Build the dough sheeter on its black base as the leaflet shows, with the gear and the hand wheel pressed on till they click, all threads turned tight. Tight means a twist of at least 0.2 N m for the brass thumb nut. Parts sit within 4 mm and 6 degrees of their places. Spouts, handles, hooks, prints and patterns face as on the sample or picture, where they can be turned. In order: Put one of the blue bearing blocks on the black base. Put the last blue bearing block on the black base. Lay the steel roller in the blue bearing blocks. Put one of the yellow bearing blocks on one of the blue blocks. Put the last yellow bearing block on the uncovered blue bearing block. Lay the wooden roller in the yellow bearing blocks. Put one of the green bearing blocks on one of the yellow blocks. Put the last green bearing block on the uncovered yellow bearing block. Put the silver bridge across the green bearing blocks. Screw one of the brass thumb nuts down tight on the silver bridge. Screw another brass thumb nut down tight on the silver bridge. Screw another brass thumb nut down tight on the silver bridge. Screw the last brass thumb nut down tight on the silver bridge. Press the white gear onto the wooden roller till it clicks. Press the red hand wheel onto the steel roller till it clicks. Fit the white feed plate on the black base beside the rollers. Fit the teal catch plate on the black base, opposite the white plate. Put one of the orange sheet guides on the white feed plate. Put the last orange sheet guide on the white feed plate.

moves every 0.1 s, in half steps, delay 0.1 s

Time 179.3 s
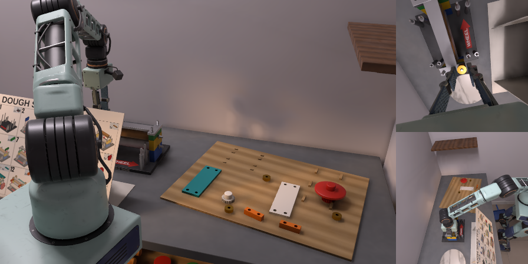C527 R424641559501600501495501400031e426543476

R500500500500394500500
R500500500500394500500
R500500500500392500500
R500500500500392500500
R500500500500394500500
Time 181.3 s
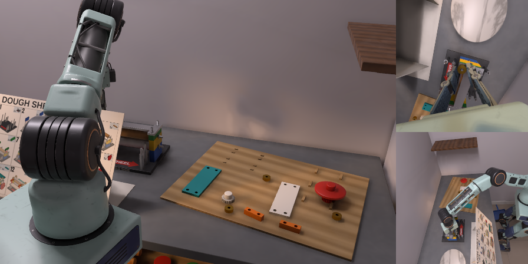C527 R424641559501600501474499597025e447544479

R500500500500564500500
R499500501500586500500
R499500501500600500500
R499500501500604500500
R499500501500606500500e469494495
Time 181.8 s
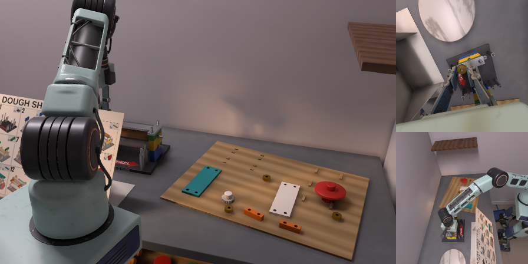C527 R424641559501600501554499584024e442543478

R499500501500606500500
R499502501499608499500
R499502501500606500500
R499502501501606499500
R499502501501606499500
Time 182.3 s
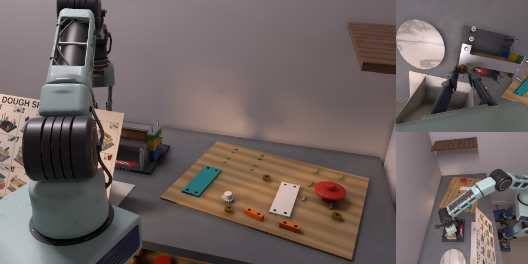C527 R424641559501600501600499509024e436542478

R499502501500606500500
R499502501500608500500
R499502501500608500500
R499502501501606499500
R499502501500606497500
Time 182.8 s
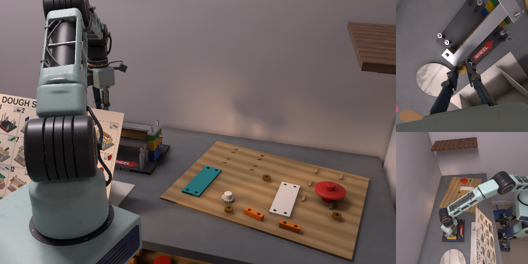C527 R424641559501600501553500415024e429542477

R499502501500606500500
R499502501500606500500
R500502500500606500500
R500502500500602500500
R500502500500584500500
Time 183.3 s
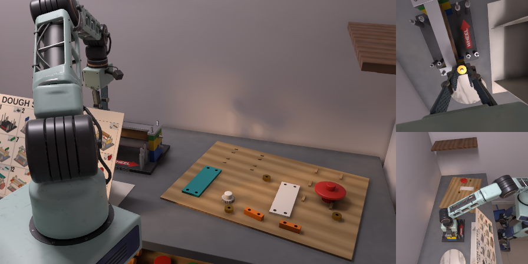C527 R424641559501600501457501410024e423544476

R500502500500562500500
R500502500500534500500
hold
hold
R500502500500490500510
